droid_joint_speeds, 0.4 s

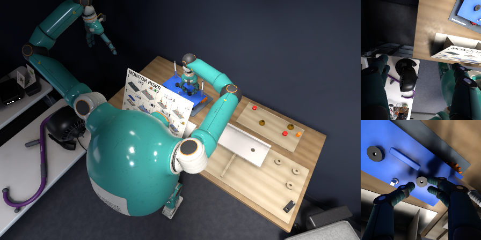R joints 100 30 -77 79 -89 86 -41, 501 10 924, 1 -1 -100, 35 -94 1, 25, tips 0 -21 144, 12 21 146, -12 21 146. L joints 148 104 -102 104 -61 115 -58, 332 410 1216, -1 -1 -100, 0 -100 1, 126, tips 0 75 145, 12 -74 147, -12 -74 147. Torso joints 465. Base. Camera -220 -358 1876, 46 28 -84, 48 -88 -3

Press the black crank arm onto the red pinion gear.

[0.28, 0.15, 0.19, 0.03, 0.24, 0.30, -0.01, 0.76, 0.000, -0.005, 0.003, 0.000, 0.003, 0.002, 0.000, 0.001, 0.003, 0.00, 0.00, 0.00, 0.00, 0.00, 0.00, 0.00, 0.00, 0.000, 0.000, 0.000, 0.000, 0.000, 0.000, 0.000, 0.000, 0.000, 0.000, 0.000, 0.000, 0.000]
